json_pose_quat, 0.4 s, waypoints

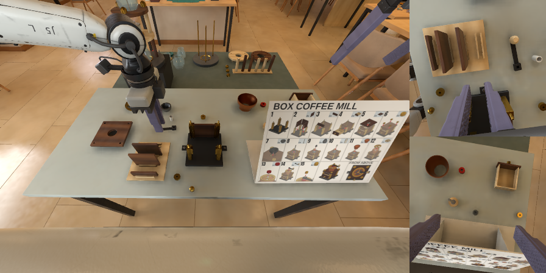R 520 -408 356, 27 0 -96, 0 -100 0, 128. L 458 151 168, 0 0 -100, 100 -1 0, 24. Base. Head 0 54. Camera 143 0 539, 58 0 -81, 0 -100 0
{"right": {"position": [0.520, -0.408, 0.356], "rotation": [0.001, -0.991, 0.000, -0.135], "gripper": 0.128}, "left": {"position": [0.458, 0.151, 0.168], "rotation": [0.001, 0.709, 0.705, 0.001], "gripper": 0.024}, "base": [0.000, 0.000, 0.000], "head": [-0.002, 0.949]}

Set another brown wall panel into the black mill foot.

{"right": {"rotation": [0.000, -0.991, 0.000, -0.135]}, "left": {"position": [0.433, 0.208, 0.129], "rotation": [0.001, 0.712, 0.702, 0.001]}}
